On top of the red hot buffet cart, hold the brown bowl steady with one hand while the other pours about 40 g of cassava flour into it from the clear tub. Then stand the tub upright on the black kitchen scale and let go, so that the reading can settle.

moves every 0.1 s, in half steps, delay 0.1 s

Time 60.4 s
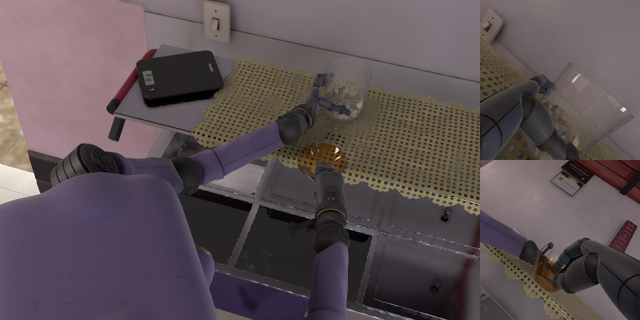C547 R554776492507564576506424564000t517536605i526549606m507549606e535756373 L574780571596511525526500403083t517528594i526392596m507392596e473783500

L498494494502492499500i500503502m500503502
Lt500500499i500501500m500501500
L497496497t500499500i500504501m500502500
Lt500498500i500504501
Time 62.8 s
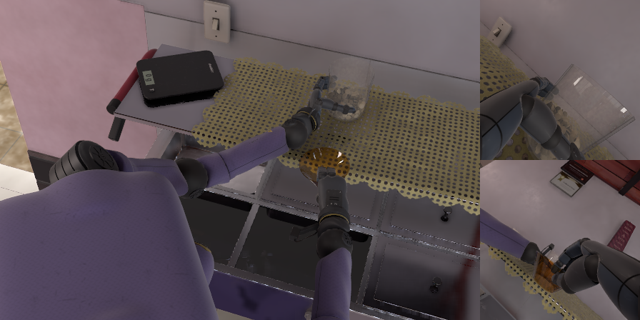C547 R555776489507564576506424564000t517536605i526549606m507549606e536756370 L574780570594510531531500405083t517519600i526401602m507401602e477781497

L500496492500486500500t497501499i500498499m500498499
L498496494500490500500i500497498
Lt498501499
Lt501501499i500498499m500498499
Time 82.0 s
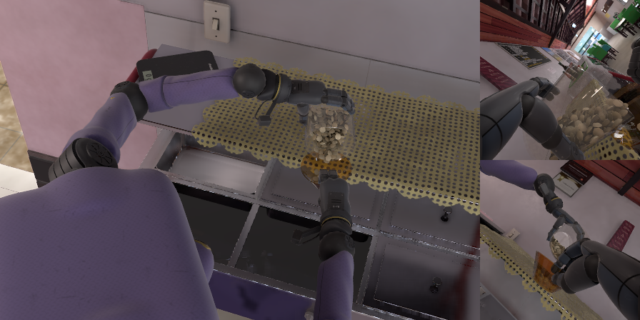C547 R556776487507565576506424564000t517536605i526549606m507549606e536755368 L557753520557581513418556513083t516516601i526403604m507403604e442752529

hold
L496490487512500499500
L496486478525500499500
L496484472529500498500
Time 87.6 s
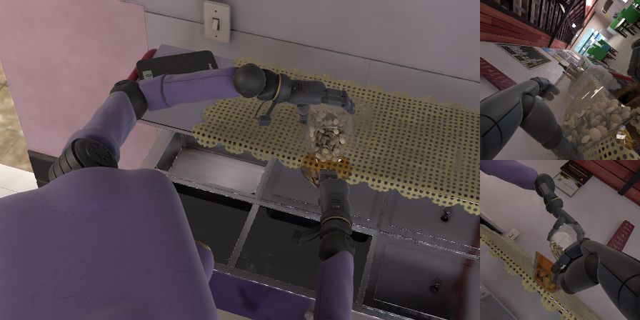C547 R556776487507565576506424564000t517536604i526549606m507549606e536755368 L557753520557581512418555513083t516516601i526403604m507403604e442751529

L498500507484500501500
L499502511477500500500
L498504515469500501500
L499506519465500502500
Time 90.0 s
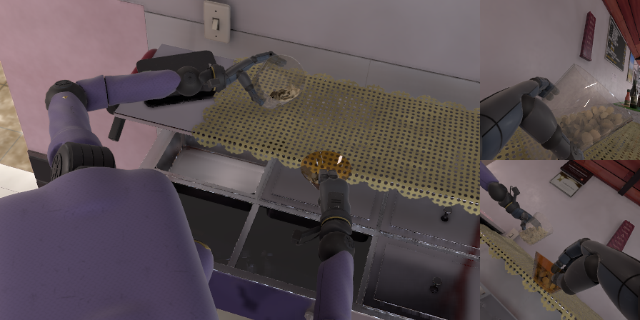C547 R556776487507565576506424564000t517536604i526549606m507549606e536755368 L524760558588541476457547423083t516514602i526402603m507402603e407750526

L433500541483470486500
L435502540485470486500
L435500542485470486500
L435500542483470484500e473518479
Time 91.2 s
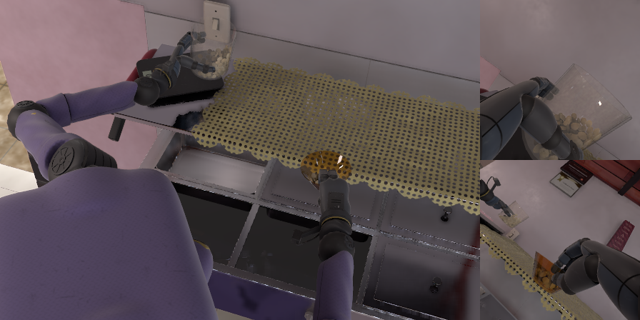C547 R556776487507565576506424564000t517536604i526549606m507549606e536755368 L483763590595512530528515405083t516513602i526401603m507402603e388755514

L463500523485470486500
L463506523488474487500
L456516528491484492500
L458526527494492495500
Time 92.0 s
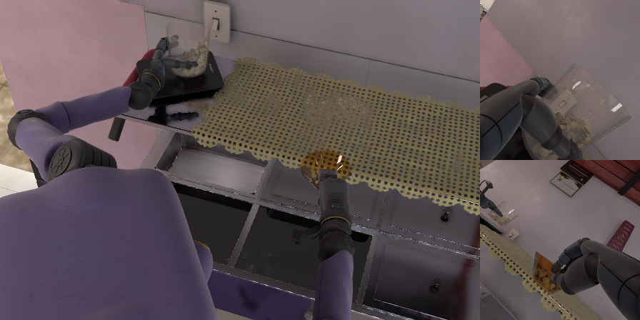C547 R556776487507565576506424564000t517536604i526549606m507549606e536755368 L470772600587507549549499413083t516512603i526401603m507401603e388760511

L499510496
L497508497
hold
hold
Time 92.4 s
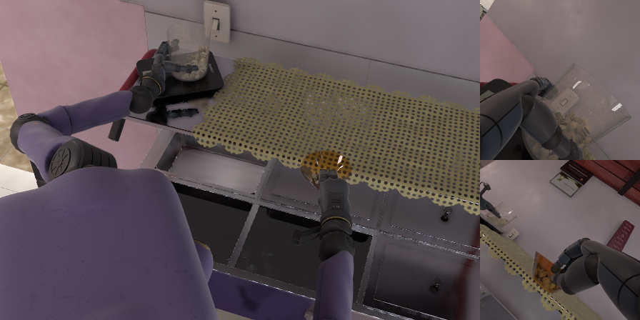C547 R556776487507565576506424564000t517536604i526549606m507549606e536755368 L470775600587507549549500413083t516512603i526401603m507401603e389762511

hold
hold
hold
L499494496
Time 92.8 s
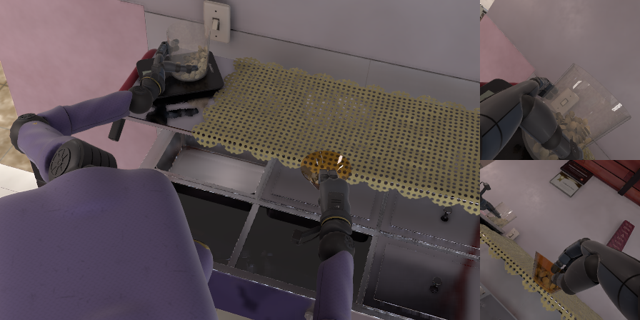C547 R556776487507565576506424564000t517536604i526549606m507549606e536755368 L470775600587507549549500413083t516512603i526401603m507401603e389762511

hold
hold
hold
hold
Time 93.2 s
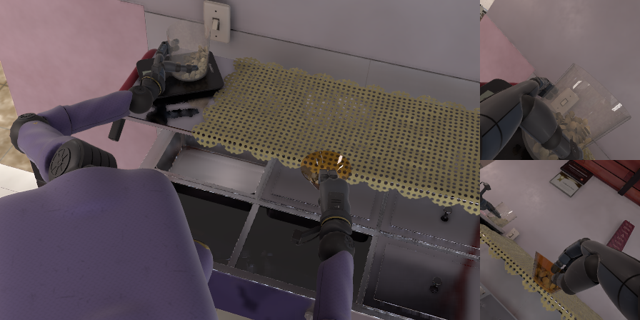C547 R556776487507565576506424564000t517536604i526549606m507549606e536755368 L470775600587507549549500413083t516512603i526401603m507401603e389762511

L497498497
L497502497
L497504497
L499502496
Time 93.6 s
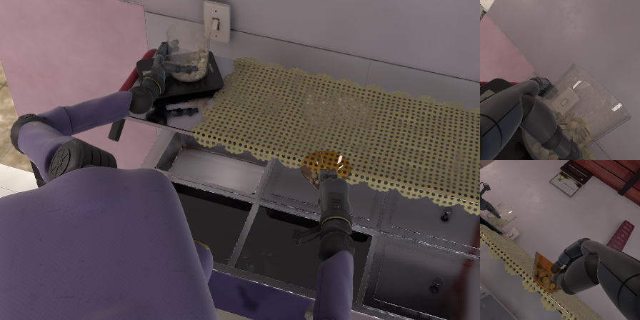C547 R556776487507565576506424564000t517536604i526549606m507549606e536755368 L470776600587507549549500413083t516512603i526401603m507401603e389763511

L499502496
L499502496
L497502497
L497502497
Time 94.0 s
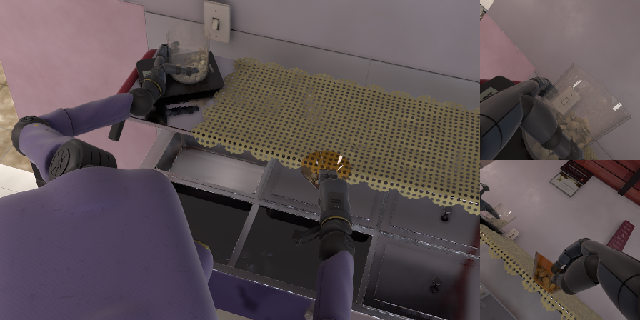C547 R556776487507565576506424564000t517536604i526549606m507549606e536755368 L470777600587507549549500413083t516512603i526401603m507401603e389764511

L497504497
L497494497
Lt499484503
hold
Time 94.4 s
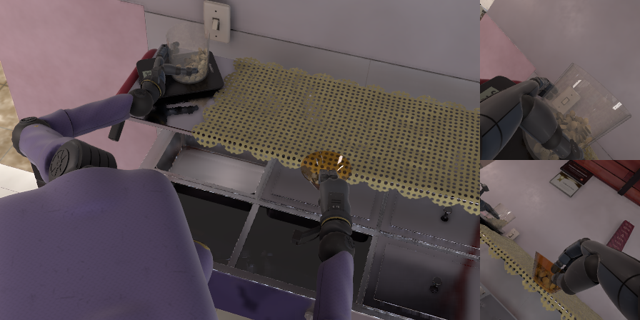C547 R556776487507565576506424564000t517536604i526549606m507549606e536755368 L470777600587507549549500413083t517512603i526401603m507401603e389764510

L499496496
hold
hold
Lt500490503i500511503m500506502
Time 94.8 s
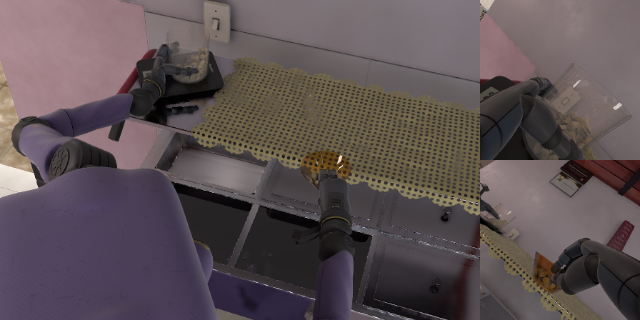C547 R556776487507565576506424564000t517536604i526549606m507549606e536755368 L470777600587507549549500413083t516513603i526401603m507401603e389764510

L498496494t500498501i500502501m500501501
Lt500501499i500498499m500498499
Lt500502498i500496497m500496497
L499496496t501505497i500493494m500493494
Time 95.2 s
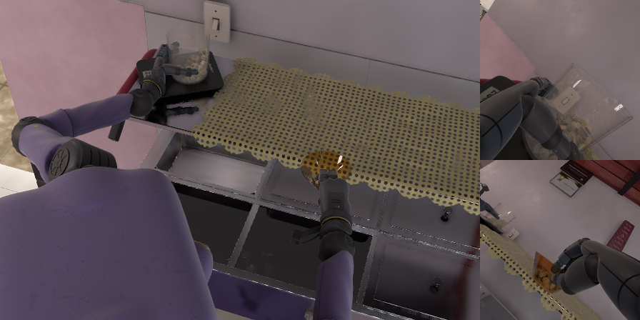C547 R556776487507565576506424564000t517536604i526549606m507549606e536755368 L470777600587507549549500413083t516516601i526399602m507399602e389764510

Lt501515490i500486488m500488490
Lt500515487i500488489m500490492
Lt500510492i500493494
Li500499499m500499499
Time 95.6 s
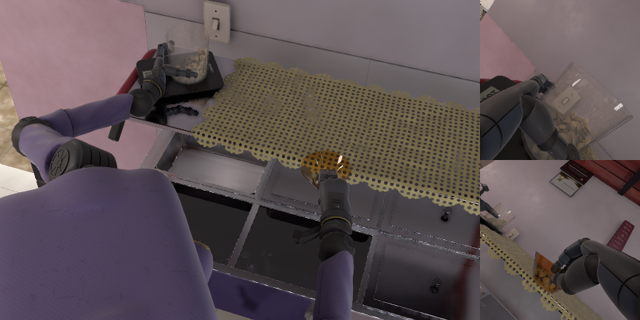C547 R556776487507565576506424564000t517536604i526549606m507549606e536755368 L470777600587507549549500413083t517529592i526387592m507387592e389764510

Lt500501499
hold
hold
L498496494
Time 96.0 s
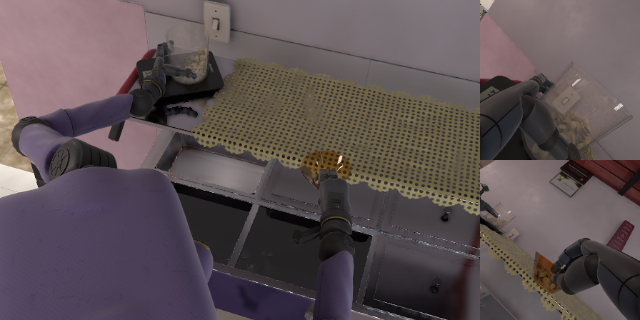C547 R556776487507565576506424564000t517536604i526549606m507549606e536755368 L470777600587507549549500413083t517531590i526387592m507387592e389764510

L500496494
L496496493
L486494487
L471490479
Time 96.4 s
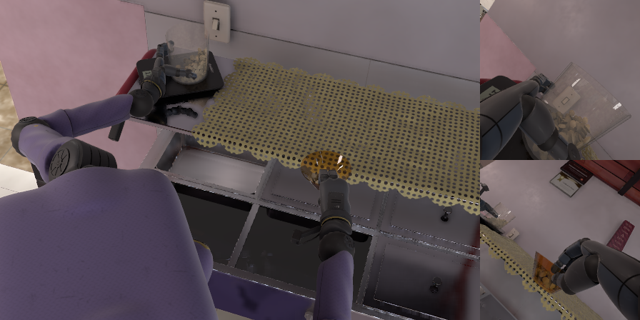C547 R556776487507565576506424564000t517536604i526549606m507549606e536755368 L470777599587507549549500413083t517531590i526387592m507387592e389764510

L454486470
L444482458
L439480441
L449478432504502501500t500496505i500510508m500510508
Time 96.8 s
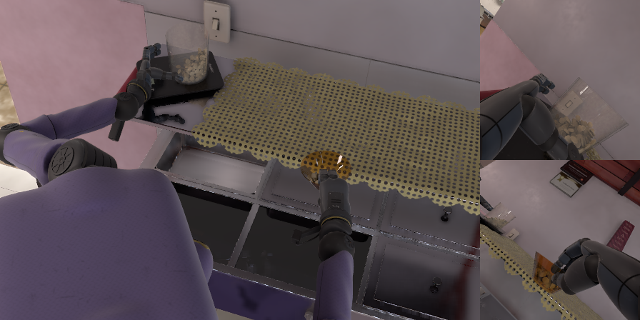C547 R556776487507565576506424564000t517536604i526549606m507549606e536755368 L460775593587507549549500413083t517531590i526387592m507387592e381763504

L476482434512508505500t500489509i500512509m500512509
L502486443519516507500i500513509m500513509
L516490449524520510500t500491506i500513508m500513508
L521492452526522511500i500512506m500512506
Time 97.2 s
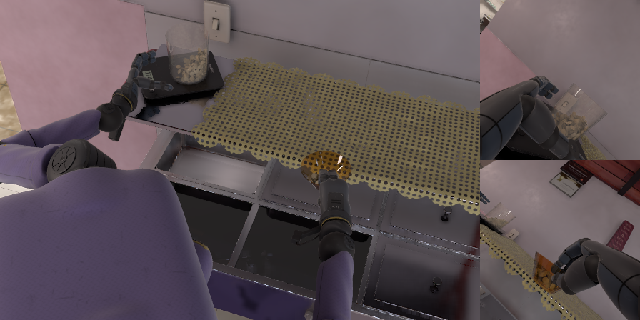C547 R556776487507565576506424564000t517536604i526549606m507549606e536755368 L456772580590506543542510410083t517522598i526399601m507399601e373765492

L527492450526522511500t500497502i500512504m500512504
L532492447526522511500t500495502i500512502m500512502
L539492443526522511500t500494504i500512501m500512501
L543492441526522511500t500492504i500513500m500513500
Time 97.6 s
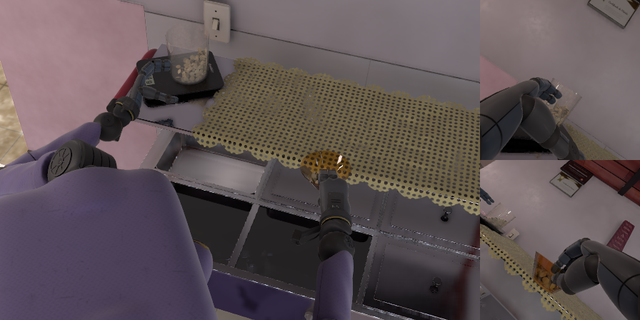C547 R556776487507565576506424564000t517536604i526549606m507549606e536755368 L463771569595507529526531409083t517516601i526413606m507413606e376776483

L543492441529522512500t500491504i500512500m500512500e589602440
L543492441527522513500t500488503i500512500m500512500e593586448
L545490441526524511500t500489501i500512500m500512500e576558467
L544490443526524511500t500487500i500507500m500507500e552532485
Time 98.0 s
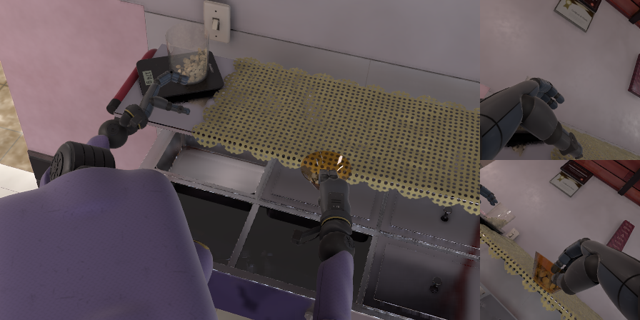C547 R556776487507565576506424564000t517536604i526549606m507549606e536755368 L473770556598511515508550414062t517505606i526428607m507428607e391795471

L544490445526524511500t500489500i500505500m500505500e536520496
L547490447526522511500t500489500i500503500m500503500e528512502
L549490448528522510500t500488500e522508510
L549490448526522511500t500499500m500501500e519506515
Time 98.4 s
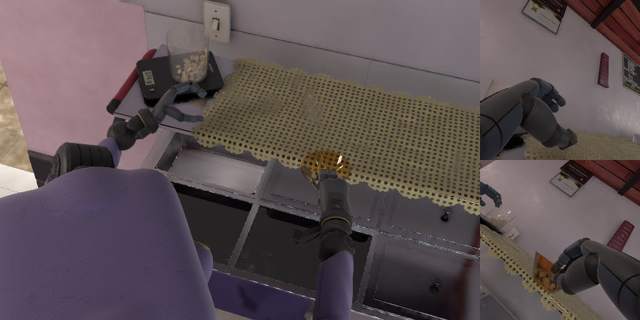C547 R556776487507565576506424564000t517536604i526549606m507549606e536755368 L484768545598518502489566426042t517492606i526435607m507435607e400800469

L552490449526524511500t500495500i500506499m500504500e517502522
L556490448526524511500t500496500i500501500m500501500
L556490450526522511500
L558490449527522513500i500501500m500499500
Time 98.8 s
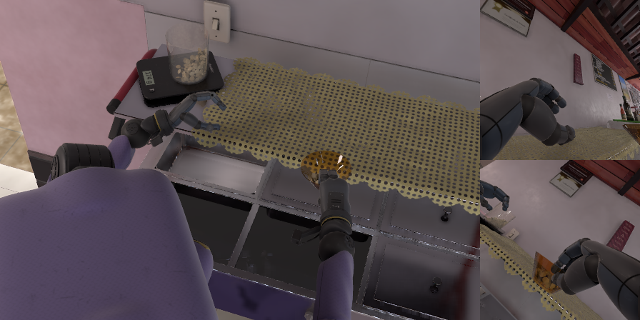C547 R556776487507565576506424564000t517536604i526549606m507549606e536755368 L495767534596527490472578444033t517486606i526438606m507438606e404801473

L559490453527522513500t500498500i500499500m500499500
L560488455526522511500
L558488456526522511500
L556490456526522511500
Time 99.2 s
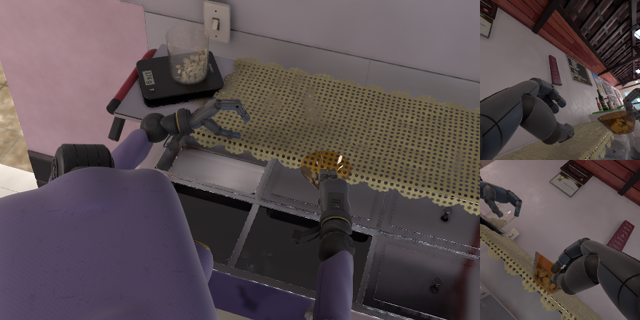C547 R556776487507565576506424564000t517536604i526549606m507549606e536755368 L508766525591538481458584465032t517484606i526437607m507437607e408799482

L553490459526522511500
L549492462526522511500
L546492466526522511500
L546494466526520511500
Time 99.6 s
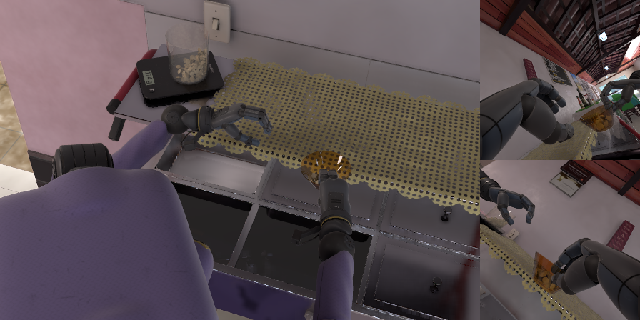C547 R556776487507565576506424564000t517536604i526549606m507549606e536755368 L520765517583550475447584490032t517484606i526436607m507436607e414796493

L553498461524518510500
L556506463522518510500
L551514468519516509500
L539520478517514508500
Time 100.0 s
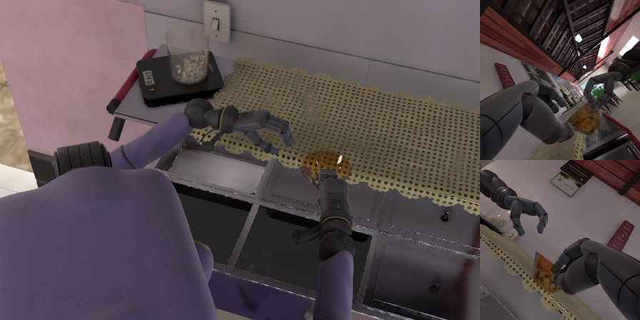C547 R556776487507565576506424564000t517536604i526549606m507549606e536755368 L531766509575560474441580512032t517484606i526436607m507436607e422791503

L525516486512510505500
L512508492507506502500
hold
hold
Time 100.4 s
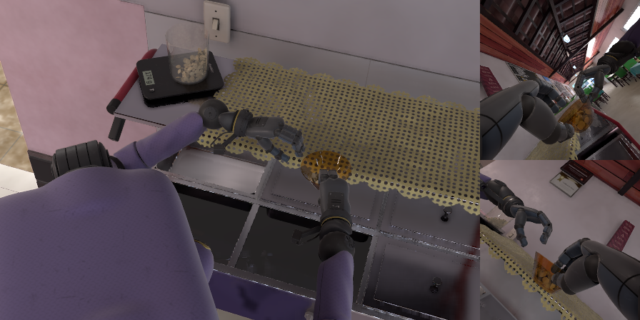C547 R556776487507565576506424564000t517536604i526549606m507549606e536755368 L537770507572564473440576522032t517484606i526436607m507436607e428789506

hold
L505502494
L512508492
L522514489
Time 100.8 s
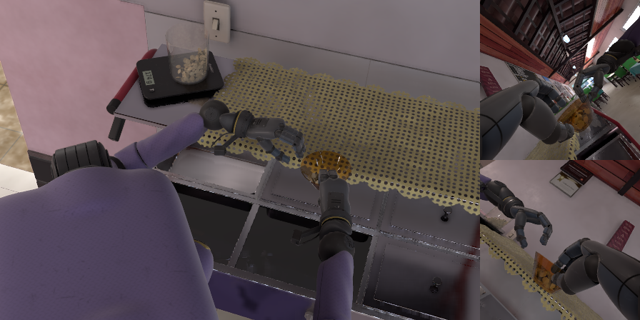C547 R556776487507565576506424564000t517536604i526549606m507549606e536755368 L537771507572564473440577522032t517484606i526436607m507436607e429789506

L527518486t500494500i500505500m500505500
L525516486
L519512488i500505500m500505500
L512508492t500495500i500505500m500505500
